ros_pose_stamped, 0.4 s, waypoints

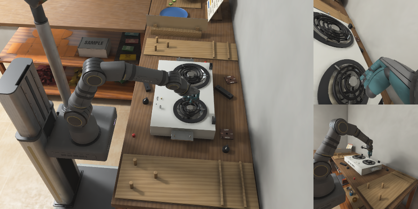R 553 132 142, 0 0 -100, 88 48 0, 0, tips 17 37 67, 15 40 104, 5 37 62. Base. Camera 480 -794 1140, -6 67 -74, 100 9 0
pose: {position: {x: 0.5533, y: 0.1320, z: 0.1424}, orientation: {x: 0.510, y: 0.860, z: 0.002, w: 0.002}}
gripper: {position: 0.0000}
thumb: {thumb_x: 0.0174, thumb_y: 0.0369, thumb_z: 0.0674}
index: {index_x: 0.0146, index_y: 0.0403, index_z: 0.1045}
middle: {middle_x: 0.0050, middle_y: 0.0365, middle_z: 0.0621}
base: {forward: 0.0000, left: 0.0000, turn_left: 0.000}

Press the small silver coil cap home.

pose: {position: {x: 0.5529, y: 0.1327, z: 0.1240}, orientation: {x: 0.513, y: 0.858, z: -0.001, w: -0.001}}
thumb: {thumb_x: 0.0174, thumb_y: 0.0370, thumb_z: 0.0670}
index: {index_x: 0.0146, index_y: 0.0409, index_z: 0.1045}
middle: {middle_x: 0.0050, middle_y: 0.0368, middle_z: 0.0620}
base: {forward: 0.0000, left: 0.0001, turn_left: 0.000}
